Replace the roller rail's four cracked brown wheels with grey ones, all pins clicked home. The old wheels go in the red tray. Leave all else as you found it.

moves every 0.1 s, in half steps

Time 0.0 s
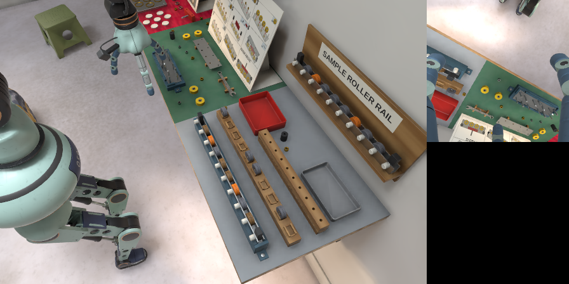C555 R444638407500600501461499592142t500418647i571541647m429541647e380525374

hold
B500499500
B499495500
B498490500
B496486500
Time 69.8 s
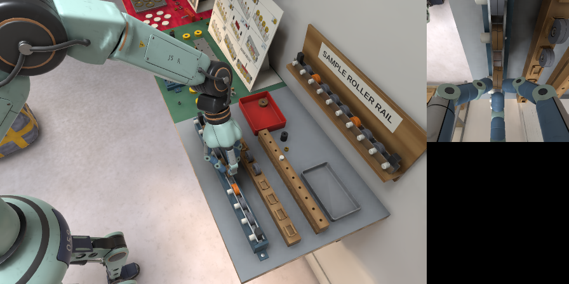C555 R502667345514593465598481489012t500484646i512507645m489506645e434554335

R500482500t500502499i498498499
hold
hold
hold
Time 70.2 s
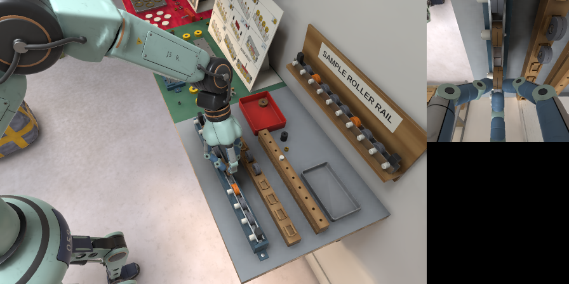C555 R502666345514593465598481489012t500484646i512508645m489506645e433553334

R506500521504500499500
R515502543508500499500m501499500
R523502563513498498500
R527502574515498497500
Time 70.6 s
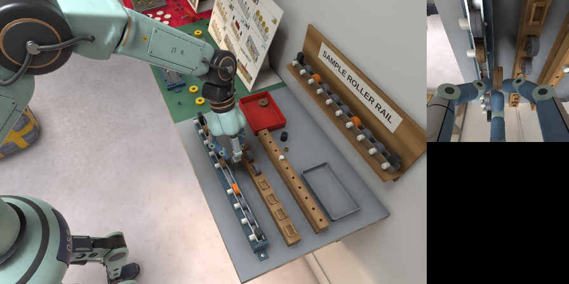C555 R505666356515595472597481488011t500484646i512508645m490506645e434556337

R530502585517498495500
R532504591521498496500t500502499i498497499m501500499
R534502593521498496500t500503499
R534502595521498496500i497497498m501499499
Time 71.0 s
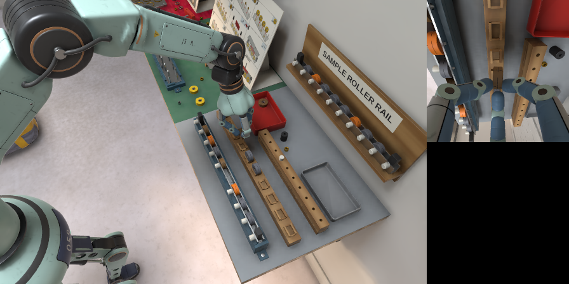C555 R512667376518597485597480486010t500485646i512507645m491505644e437563342

R534502593521498496500
R534502593521496494500
R534504593521496494500
R534506593519498495500i498496499
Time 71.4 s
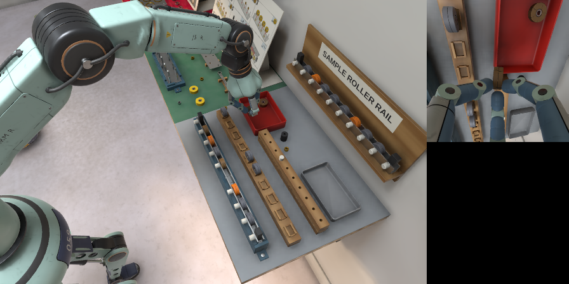C555 R520667397522598500597479485010t500485646i511507645m491505644e440573349

R533512589517498495500
R530520581515498495500
R525528563511498496500
R518530546
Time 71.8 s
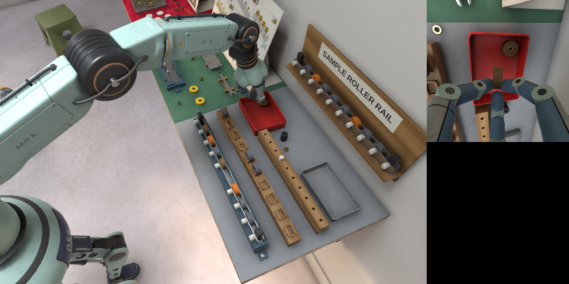C555 R526672413524597509596478484010t500485646i512507646m491505644e444589355

R510520524
R503508509
hold
hold
